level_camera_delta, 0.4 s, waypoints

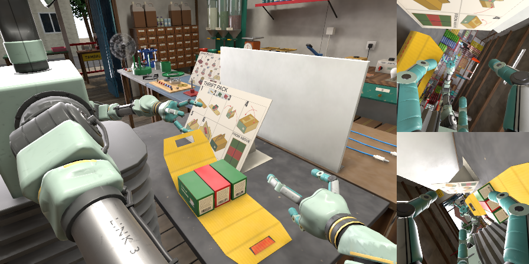R 211 369 424, -13 24 96, -85 48 -23, 108, tips 0 -62 146, 54 31 147, -53 31 146. L -43 332 804, 80 0 -60, 52 -50 69, 108, tips 0 62 147, 54 -31 147, -53 -31 147. Base. Camera 532, -2 44 90, 100 4 0

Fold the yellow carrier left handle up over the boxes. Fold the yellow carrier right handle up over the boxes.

R508561492465502495501t500500500i499500500m500500500 L500500500500500500499t500500500i499500500m500500500 B500500500
